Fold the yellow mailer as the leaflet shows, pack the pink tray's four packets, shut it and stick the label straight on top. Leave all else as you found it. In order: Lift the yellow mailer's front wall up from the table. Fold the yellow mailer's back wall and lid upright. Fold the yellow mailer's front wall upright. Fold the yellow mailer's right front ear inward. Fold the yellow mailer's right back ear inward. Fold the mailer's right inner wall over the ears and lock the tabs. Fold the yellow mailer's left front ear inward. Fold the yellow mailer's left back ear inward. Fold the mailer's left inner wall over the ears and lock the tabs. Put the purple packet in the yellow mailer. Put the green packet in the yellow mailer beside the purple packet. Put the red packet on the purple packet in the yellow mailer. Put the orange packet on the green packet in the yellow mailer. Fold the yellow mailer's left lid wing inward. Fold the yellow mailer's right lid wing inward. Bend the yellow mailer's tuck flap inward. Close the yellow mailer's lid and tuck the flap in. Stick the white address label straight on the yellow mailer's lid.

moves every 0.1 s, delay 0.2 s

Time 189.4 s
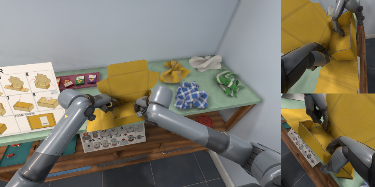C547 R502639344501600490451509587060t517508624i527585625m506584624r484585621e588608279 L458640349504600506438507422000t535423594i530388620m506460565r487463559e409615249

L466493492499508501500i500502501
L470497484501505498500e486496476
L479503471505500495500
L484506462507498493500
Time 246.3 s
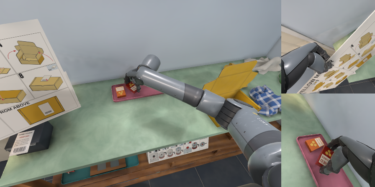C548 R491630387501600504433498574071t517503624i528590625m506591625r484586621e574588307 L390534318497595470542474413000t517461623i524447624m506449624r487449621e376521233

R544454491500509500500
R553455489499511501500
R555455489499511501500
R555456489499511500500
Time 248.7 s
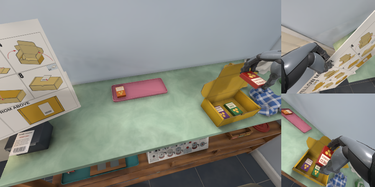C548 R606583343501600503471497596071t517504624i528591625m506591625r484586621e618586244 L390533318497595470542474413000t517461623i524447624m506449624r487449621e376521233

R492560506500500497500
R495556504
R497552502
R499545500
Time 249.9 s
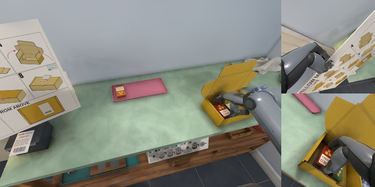C548 R602633346505600502471500596071t517504624i528591625m506591625r484586621e608599234 L390533318497595470542474413000t517461623i524447624m506449624r487449621e376521233

R500500500t500504500i500497500m500499500
R500501500t500499500i500501500m500501500
R500499500t500499500i500501500r500502500
R500495499t500498500i500502500m500502500r500503500
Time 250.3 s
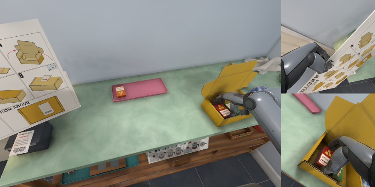C548 R602634346505600502471500596072t517503624i528591625m506592625r484586621e608599234 L390533318497595470542474413000t517461623i524447624m506449624r487449621e376521233

R500477499t500498500i500502500m500503500r500503500 Lm500513493r500502499
R501459498i500502500r500502500
R502448497t500498500m500501500r500503500
R503444497500500501500r499506500
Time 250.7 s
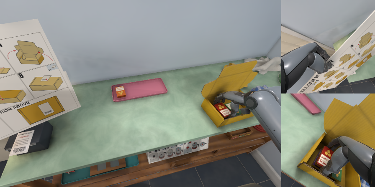C548 R602630346505600502471500596076t517501624i528593625m506594625r484589621e609598234 L390533318497595470542474413000t517461623i524447624m506449624r487449621e376521233

R506439496500500502500
R508434494500500503500
R509432493500500503500
R508432494500500503500
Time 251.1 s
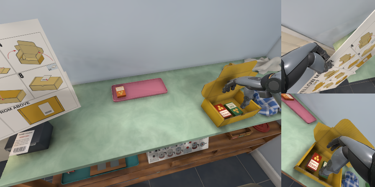C548 R604606345504600503471499596079t517499624i528594625m506595625r483594621e614592238 L390533318497595470542474413000t517461623i524447624m506449624r487450621e376521233

R503444497
R494458501500500502500e509478516
R476474511e507480517
R457485520
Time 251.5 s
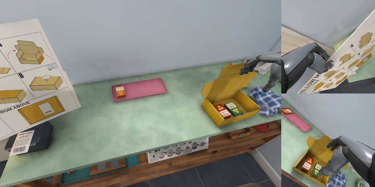C548 R606578342500600503471497596079t517499624i528594625m506595625r483595621e618584246 L390533318497596471542474413000t517461623i524447624m506449624r487450621e376521233

R444494526
R438499529
R436501530
R437501530
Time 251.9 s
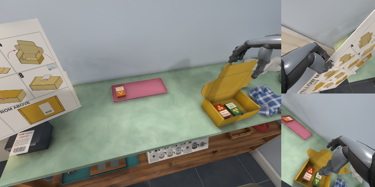C548 R590571350499600503472497596079t517499624i528594625m506595625r483595621e621575255 L390533318497596471542474413000t517461623i524447624m506449624r487449621e376521233

R441501527
R447501525e488477537
R447504523e480507544
R442511522e471524550
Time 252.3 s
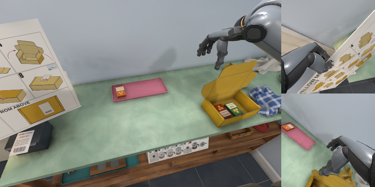C548 R564571362500600502472498596079t517499624i528594625m506595625r483595621e620558270 L390533318497596471542474413000t517461623i524447624m506449624r487449621e376521233

R438521519
R437529515
R438534511502499500500
R439536509
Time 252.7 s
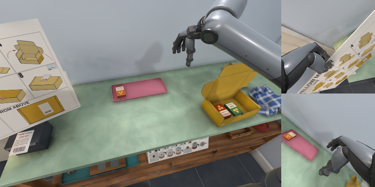C548 R541575372500600502472498596079t517499624i528594625m506595625r483595621e609563290 L390533318497596471542474413000t517461623i524447624m506449624r487450621e376521233

R439537508502500500500
R439537509502500500500
R438537509
R438537509
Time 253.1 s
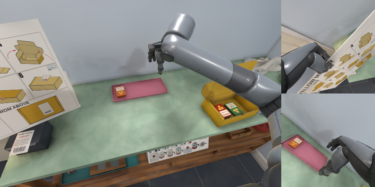C548 R516590378501600504472497596079t517499624i528594625m506595625r483595621e594572303 L390533318497596471542474413000t517461623i524447624m506449624r487450621e376521233

R438538509502500500500
R439539509
R445539507502499500500e453509507
R459538505
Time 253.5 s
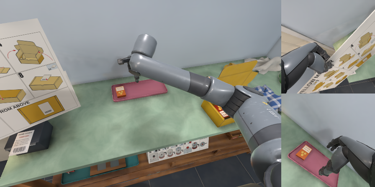C548 R490605383501600505473496596079t517499624i528594625m506595625r483595621e573580311 L390533318497595470542474413000t517461623i524447624m506449624r487450621e376521233

R476535502
R489533499
R497525499
R499512499
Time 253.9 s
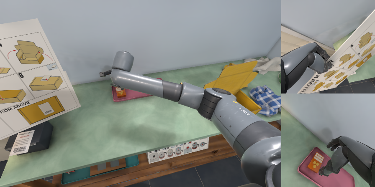C548 R473623386502600506472495596079t517499624i528594625m506595625r483595621e557585313 L390533318497595470542474413000t517461623i524447624m506449624r487450621e376521233

hold
R499500499
hold
hold
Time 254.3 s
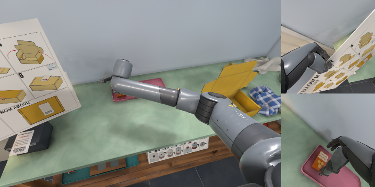C548 R472628386502600506472494596079t517499624i528594625m506595625r483595621e556586312 L390533318497595470542474413000t517461623i524447624m506449624r487450621e376521233

R502512500498501499500t500498500i500502500m500502500r500501500
R503524500497503499500
R502525500m500501500r500501500
R500517500
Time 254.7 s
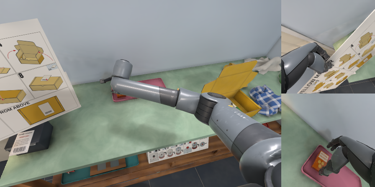C548 R472630386502600505473495596080t517498624i528595625m506595625r483595621e556587312 L390533318497595470542474413000t517461623i524447624m506449624r487450621e376521233

R500508500
hold
Lt503470485m500514492r500501500
hold
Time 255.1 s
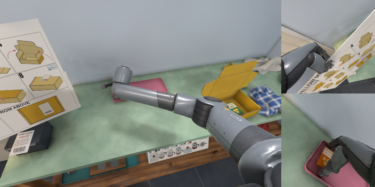C548 R473638386503600504475497597083t517497624i528596625m506597625r483596621e554589310 L390533318497595470542474413000t517461623i524447624m506449624r487450621e376521233

R501500500499500500500t500503500i500497500m500498500r500497500
R501501500t500508500i499491500m500492500r501491500
R500501500t500504500i500499500m500500499r501494500
R500501499t500505501i500497501m500498500r500495500 Lt504470485r500503499
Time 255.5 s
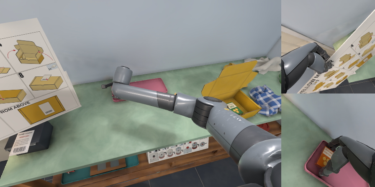C548 R473638386503600503475498597082t517498624i528596625m506596625r483596621e554589310 L390533318497595470542474413000t517461623i524447624m506449624r487449621e376521233

Rt501510501i500495501m500498500
Rt501514500i499491500m500495500
hold
R500499500t500513500i499491500m500496500r500499500
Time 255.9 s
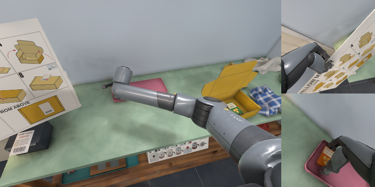C548 R473638386503600503475498597072t517503624i528592625m506593625r484588621e554589310 L390533318497595470542474413000t517461623i524447624m506449624r487450621e376521233

R500495500t500514500i499490500m500495500r500498500
R500483500e503492505
R501473500t502514500r500498500
R501479500
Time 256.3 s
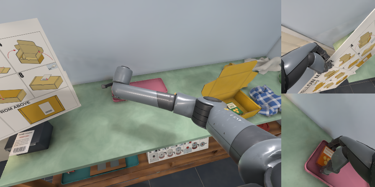C548 R473637386503600503475498597071t516504624i528591625m506592624r484587621e554589310 L390533318497595470542474413000t517461623i524447624m506449624r487450621e376521233

hold
R500499500
hold
hold
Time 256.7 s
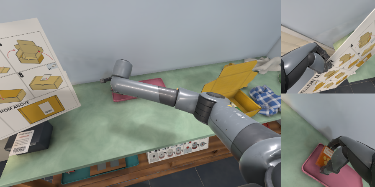C548 R473630386502600503475498597071t516504624i528591625m506592625r484585621e555586312 L390533318497595470542474413000t517461623i524447624m506449624r487450621e376521233

hold
R503485499
R509470498
R528460495
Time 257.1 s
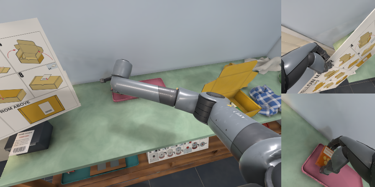C548 R473630386503600503475498597071t516504624i528591625m506592625r484585621e555586312 L390533318497595470542474413000t517461623i524447624m506449624r487450621e376521233

R546459491500499500500
R557458490500499501500e553487493
R559459490500499501500e553484489
R559459489e551483485
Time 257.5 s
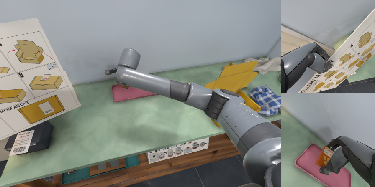C548 R484615384502600503474497597071t517504624i528591625m506592625r484585621e567583312 L390533318497595470542474413000t517461623i524447624m506449624r487450621e377521233

R557460489499499500500e548482482
R558459489499499500500
R559459489499499500500
R559459489499499501500
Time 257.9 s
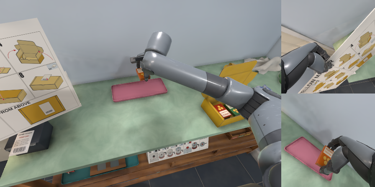C548 R511596378500600504473496596071t517504624i528591625m506592625r484585621e593574303 L390533318497595470542474413000t517461623i524447624m506449624r487450621e376521233

R559460489
R559463488
R559467486499499500500
R560477482
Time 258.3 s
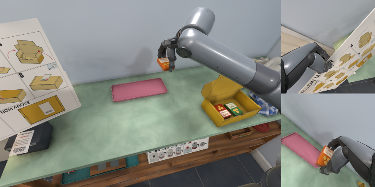C548 R532581373499600504472496596071t517504624i528591625m506592625r484585621e606567293 L390533318497595470542474413000t517461623i524447624m506449624r487450621e376521233

R559487477
R559494474e519510454
R560498472e511530460
R565500472499501500500e506537461
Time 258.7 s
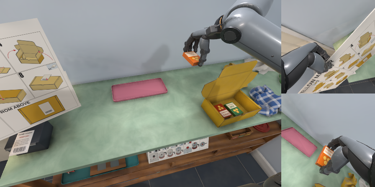C548 R560570364499600504470496595071t517504624i528591625m506592625r484585621e620560270 L390533318497595470542474413000t517461623i524447624m506449624r487450621e376520233

R567500471
R566500470
R565501469
R556506476
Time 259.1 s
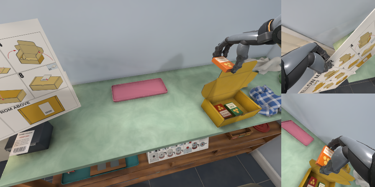C548 R583570353498600504471495595071t517504624i528591625m506592625r484585621e621573258 L390533318497595470542474413000t517461623i524447624m506449624r487450621e376521233

R543514486499501499500
R532530497499501498500
R526546506499500497500
R522557512499500497500
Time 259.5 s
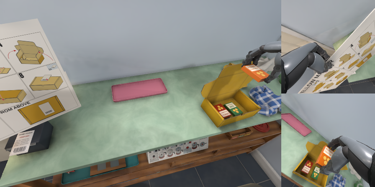C548 R605573343498600504471496596071t517504624i528591625m506592625r484585621e619582248 L390533318497596471542474413000t517461623i524447624m506449624r487450621e376521233

R520561515499500497500
R519561515499500497500
R517559514500500497500
R512555510
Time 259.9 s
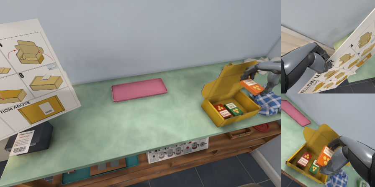C548 R616596347502600502471499596071t517504624i528591625m506592625r484585621e616588244 L390533318497596470542474413000t517461623i524447624m506449624r487450621e376521233

R507552505
R503546502
R501541500
R500529500
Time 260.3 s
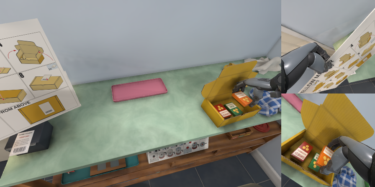C548 R621619351505600502470500596071t517504624i528591625m506592625r484585621e613594242 L390534318497595470542474413000t517461623i524447624m506449624r487450621e376521233

R500517500
R500508500
hold
R500500499
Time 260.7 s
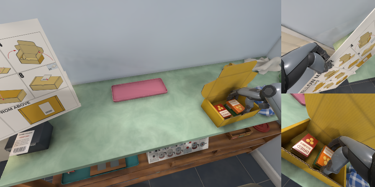C548 R621633352505600502471500596071t517504624i528591625m506592625r484585621e610597241 L390533318497595470542474413000t517461623i524447624m506449624r487450621e376521233

hold
Rt501513500i500491501
R500500500t500506500i500496500m500498500
R500501500t500499500i500501500m500501500
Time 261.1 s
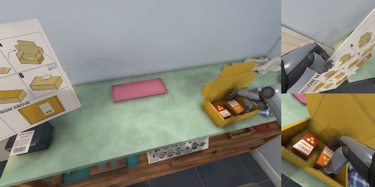C548 R621634352505600502471499596071t517504624i528591625m506592625r484585621e610598241 L390534318497595470542474413000t517461623i524447624m506449624r487450621e376521233

R500500500t500499500r500501500
R500497500t500498500i500502500m500502500r500502500
R501482499t500498500i500502500m500502500r500503500
R501464498t500498500i500502500m500503500r500503500
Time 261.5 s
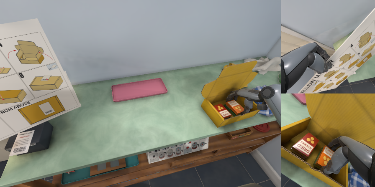C548 R621634352505600502471500596074t516502624i528592625m506593625r484586621e610598241 L390534318497595470542474413000t517461623i524447624m506449624r487450621e376521233

R499453497t500498500m500501500
R497450496t500498500i500501500r499507500
R493448493500500501500
R489448490500500502500t501499500
